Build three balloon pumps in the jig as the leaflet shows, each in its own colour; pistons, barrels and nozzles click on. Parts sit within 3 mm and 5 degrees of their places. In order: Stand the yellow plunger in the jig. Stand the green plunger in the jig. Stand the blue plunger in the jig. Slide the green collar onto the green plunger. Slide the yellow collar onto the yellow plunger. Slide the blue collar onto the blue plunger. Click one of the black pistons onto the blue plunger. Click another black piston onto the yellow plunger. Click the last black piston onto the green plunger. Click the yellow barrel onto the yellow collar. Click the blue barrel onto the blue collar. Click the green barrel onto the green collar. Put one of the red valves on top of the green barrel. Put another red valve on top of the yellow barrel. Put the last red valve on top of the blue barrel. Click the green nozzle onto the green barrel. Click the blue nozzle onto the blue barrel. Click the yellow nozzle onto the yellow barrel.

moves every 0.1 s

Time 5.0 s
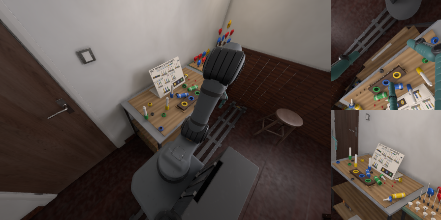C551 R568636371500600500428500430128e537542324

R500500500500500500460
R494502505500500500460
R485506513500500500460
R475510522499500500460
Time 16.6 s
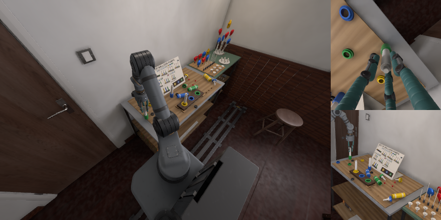C551 R454680398500600500428500430029e473561364

hold
hold
hold
hold
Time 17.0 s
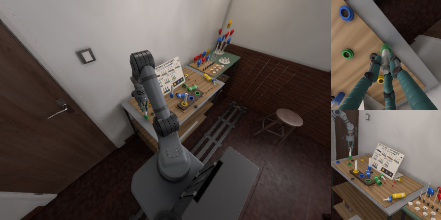C551 R454680398500600500428500430022e473561365

hold
hold
hold
R500490500
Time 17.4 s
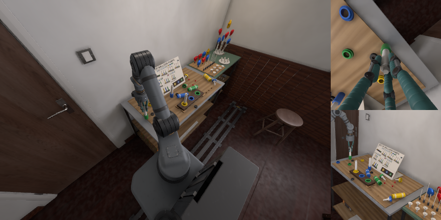C551 R454680398500600500428500430022e473561365

R501480499
R506478494
R511479489
R517475483
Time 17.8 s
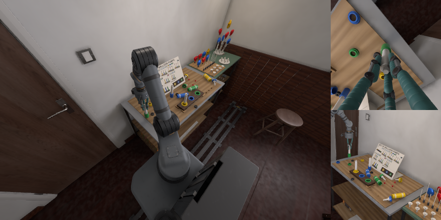C551 R457670395500600501428500430022e477555359

R520471479
R519474480
R515481485
R507490492
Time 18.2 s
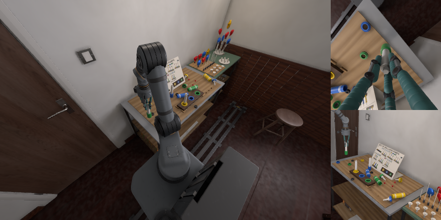C551 R464660388500600501428500430022e485547348

hold
hold
hold
R501500500
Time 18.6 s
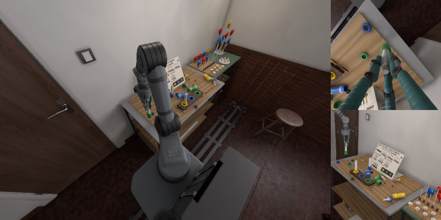C551 R465660387500600500428500430022e485547347

B500495500
R500500500 B500487500
B500477500
B500468500
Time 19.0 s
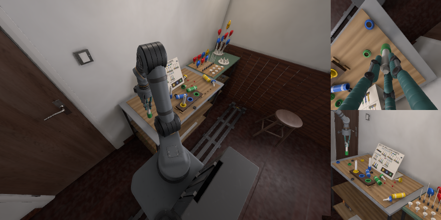C551 R465660387500600500428501430022e485547346

B500460500
B500453500
B500446500
B500441501
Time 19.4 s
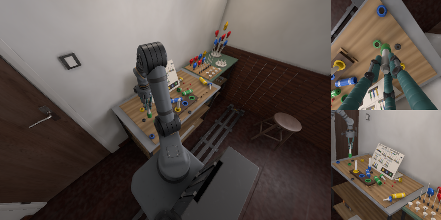C551 R465660387500600500428500430022e484547345

B500437501
B500434500
B500431500
B500431500
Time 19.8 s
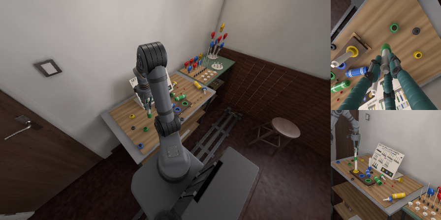C551 R465660387500600500428500430022e483547345

B500432500
B500434500
B500437501
B500442501
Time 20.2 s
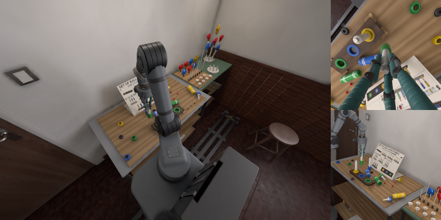C551 R465660387500600500428500430022e483547345

B500448500
B500454500
B500461500
B500470500
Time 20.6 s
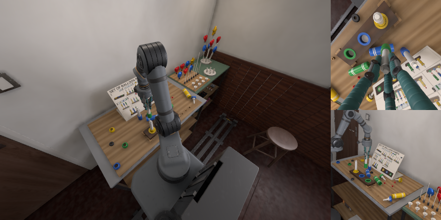C551 R464660387500600500428500430022e484547346

B500479500
B500488500
hold
hold
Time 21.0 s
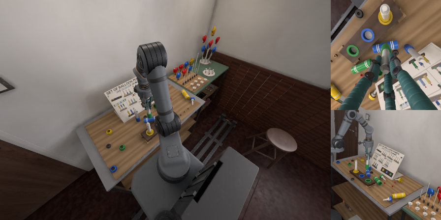C551 R465660387500600500428500430022e485547347

R511502502 B500500500
R525504505
R538505508
R544506509
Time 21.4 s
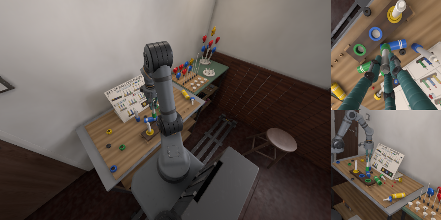C551 R476662389500600500428500430022e491547348

R546507509
R546508509
R546508510501500500500
R543508509
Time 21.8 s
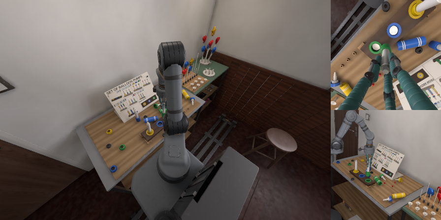C551 R497665393499600501428500430022e502548352

R535506506
R524504505501500499500
R512502503
hold
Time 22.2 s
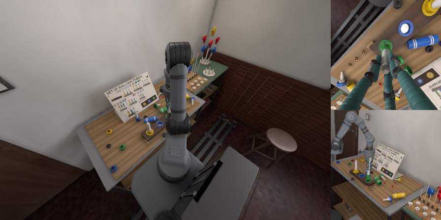C551 R506667395500600501428501430022e509549354

hold
hold
R500509500
R501517500
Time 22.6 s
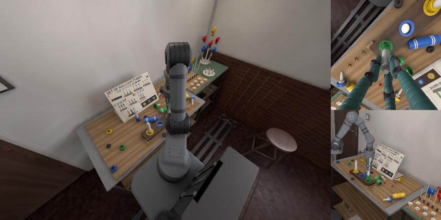C551 R506669395500600501428501430022e509549356

R500518500
R500516500
R500516500
R500516500500500500516
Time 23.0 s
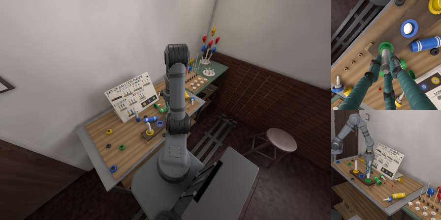C551 R506677395500600501428501430022e508553361

R500510500
R500503500
hold
hold
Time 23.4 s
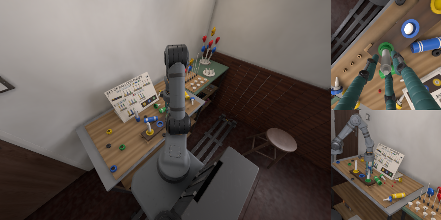C551 R506679395500600501428501430038e508554363

hold
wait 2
R500487500
R500473500500500500512
R499465499
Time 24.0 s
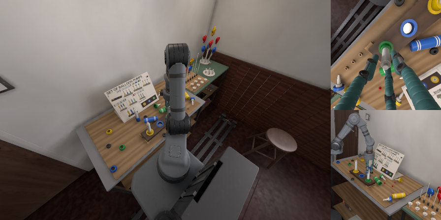C551 R506673395500600501428501430038e508551359

R495464498
R483470498
R470478497
R458487497
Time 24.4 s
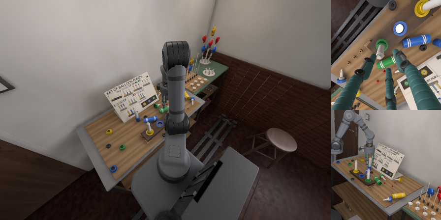C551 R499660394500600502428501430050e505546349

R451495497499500499500
R448500497
R448503497499500500500
R449503498
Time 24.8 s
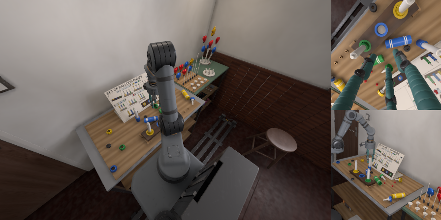C551 R477659393501600500428501430050e492547350

R449504497
R448504496
R448504497500500501500
R449504497
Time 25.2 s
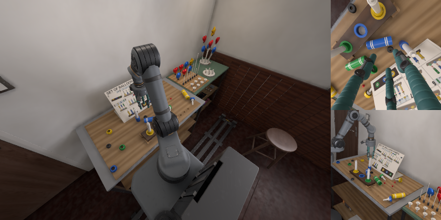C551 R454661392501600500428501430050e478550352

R453505497
R461505498
R472503499
R486501500
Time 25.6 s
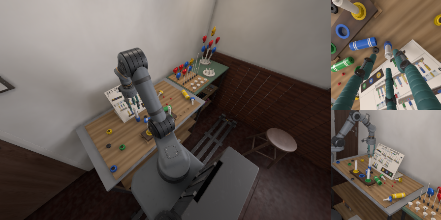C551 R437663391501600500428501430050e466554353

R496500500
hold
hold
R501514500
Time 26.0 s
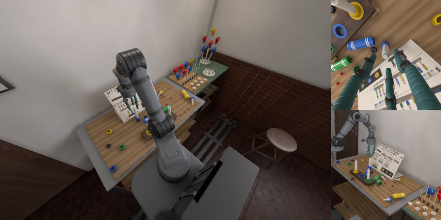C551 R436663391500600500428500430050e465554353

R501527501
R501533501
R500532501
R500526500
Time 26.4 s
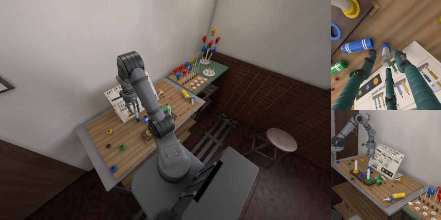C551 R436676391501600500428500430050e462560358

R500517500
R500508500
hold
hold
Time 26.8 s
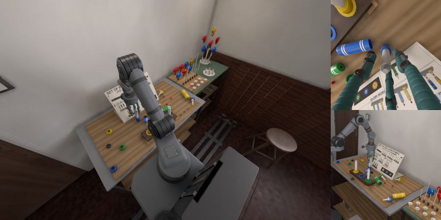C551 R436680391500600500428500430050e460562360

R500500499500500500460
R500500500500500500460
R500500500500500500460
R500500500500500500460
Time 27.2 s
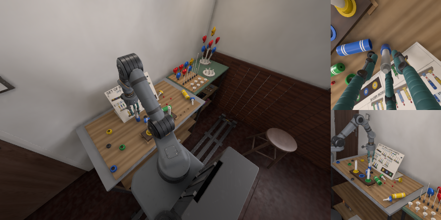C551 R436680391500600500428500430040e460562360

R500500500500500500460
hold
hold
hold
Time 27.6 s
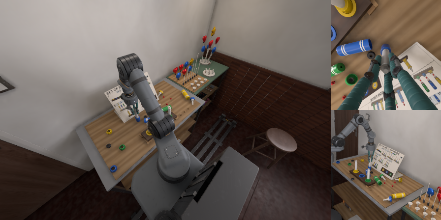C551 R436680391500600500428500430023e460562360

hold
hold
hold
hold
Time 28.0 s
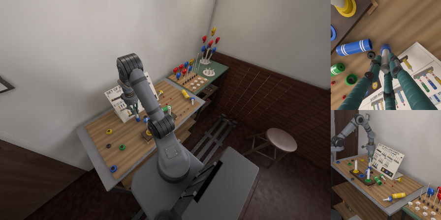C551 R436680391500600500428500430022e460562360

R500487500
R502475499
R510468498499499500500
R520468497497499500500
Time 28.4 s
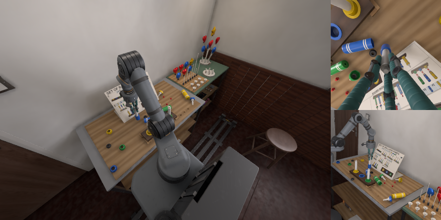C551 R438671391500600500429500430022e464557356

R532475495495500499500
R542484493495500499500
R547492490
R548498487498500499500
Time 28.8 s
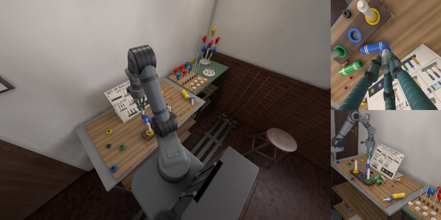C551 R454663388500600495429497430022e477551352

R548503485499500499500
R546505484500500499500
R545505484502500500500
R542506484503500500500
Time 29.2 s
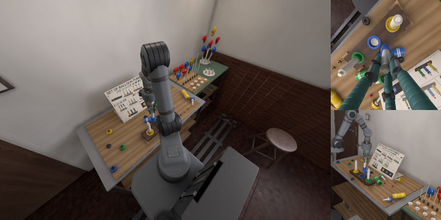C551 R475665381500600496429497430022e490546347

R534505485503501500500
R524504489502501500500
R512503495
R503501499
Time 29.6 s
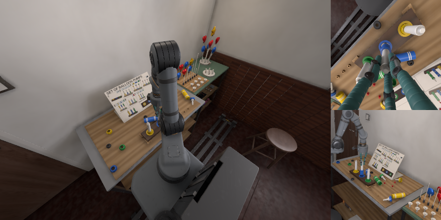C551 R486667376499600500428499430022e497544344

hold
hold
R500508500
R501516500501500500500
